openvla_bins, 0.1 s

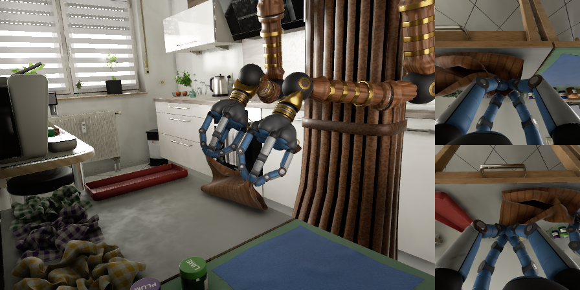R -20 24 901, -46 87 -19, -5 -24 -97, 8, tips 0 -15 176, 7 -2 173, 0 13 174, -10 1 174. L 90 85 763, -46 87 -19, 89 44 -15, 10, tips 0 16 176, 12 1 174, 0 -14 175, -12 0 174. Base. Camera 1100, -5 -97 -22

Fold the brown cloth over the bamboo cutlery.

124 127 125 130 129 125 0 128 128 128 128 128 128 128 128 128 128 128 128 125 126 124 130 128 125 0 128 128 128 128 128 128 128 128 128 128 128 128 128 128 128
